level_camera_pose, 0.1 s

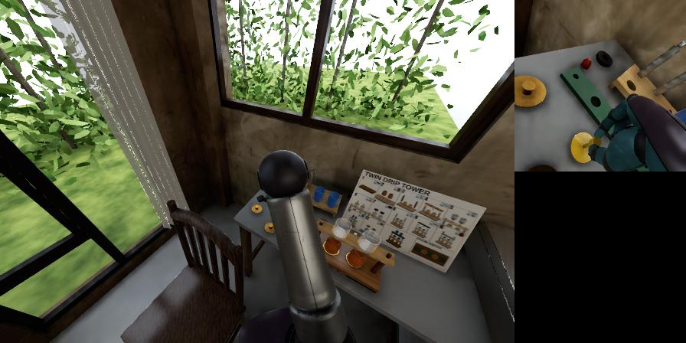R 118 717 570, 0 100 0, 24 0 97, 1, tips 15 36 124, 16 60 125, 6 44 71, -9 40 63, -21 39 56. Base. Camera 1529, 0 62 79, 100 0 0
R530679393500600500524500597001t500500500i500500500m500500500r500500500l500500500 B500500500

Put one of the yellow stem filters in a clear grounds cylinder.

R530671392500600500524500597000t500508498i501492498m500500498r499500497l501501498
